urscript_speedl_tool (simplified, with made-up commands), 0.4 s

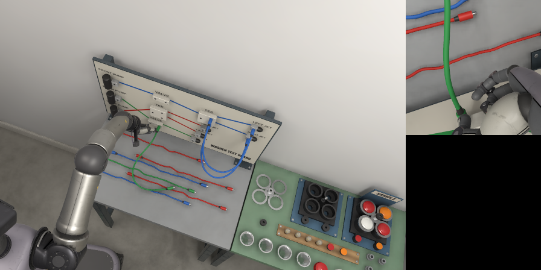R -57 1310 643, 87 45 19, -49 84 23, 13, tips 14 22 91, 15 58 92, 5 37 62, -8 34 56. Base. Camera 1443, 10 89 44, 99 -11 0

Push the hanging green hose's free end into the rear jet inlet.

speedl(in_tool([0.169, -0.079, 0.001, -0.47, 0.32, 0.79]), a=5)
rq_move(213)
set_thumb([0.000, 0.000, 0.000])
set_index([0.000, 0.000, 0.000])
set_middle([0.000, 0.000, 0.000])
set_ring([0.000, 0.000, 0.000])
set_base([0.000, 0.000, 0.000])
